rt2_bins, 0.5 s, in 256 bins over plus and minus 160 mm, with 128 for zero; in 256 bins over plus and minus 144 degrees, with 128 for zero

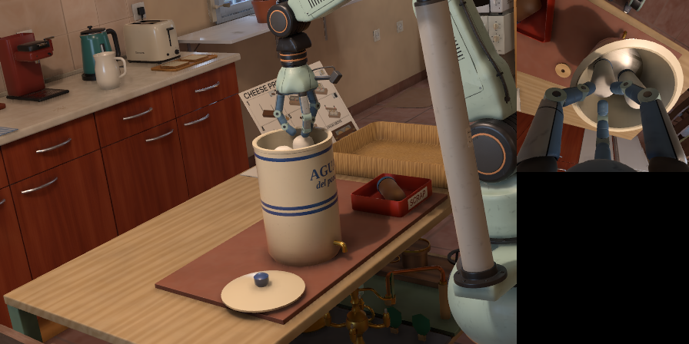R 445 28 302, 0 0 -100, 2 100 0, 26, tips 0 -21 147, 18 11 146, -18 10 146. Base. Camera -758 1313 814, 69 -65 -32, -71 -69 -13

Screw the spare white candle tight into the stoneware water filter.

0 128 128 126 128 128 185 208 128 128 128 128 128 128 128 128 128 128 128 128
